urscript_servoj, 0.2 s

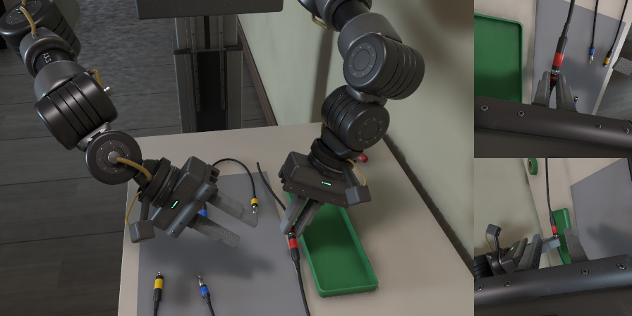R joints 77 12 -74 42 -48 23 128, 742 -20 142, 25 80 -54, -1 -56 -83, 38. L joints 90 -16 119 27 75 1 -109, 706 71 93, 12 -39 -91, -9 -92 38, 11. Torso joints 773. Camera 1175 -84 634, -77 11 -63, 14 99 0
servoj([1.3355, 0.2117, -1.2994, 0.7385, -0.8408, 0.4035, 2.2335]) # right
rq_move(167) # right
servoj([1.5703, -0.2831, 2.0771, 0.4795, 1.3016, 0.0235, -1.8990]) # left
rq_move(229) # left
set_torso([0.773])

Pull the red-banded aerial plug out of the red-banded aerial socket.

servoj([1.3301, 0.1482, -1.2951, 0.7188, -0.8083, 0.3578, 2.2541]) # right
servoj([1.5734, -0.2303, 2.0532, 0.4722, 1.3838, -0.1446, -1.9518]) # left
rq_move(255) # left
set_torso([0.775])
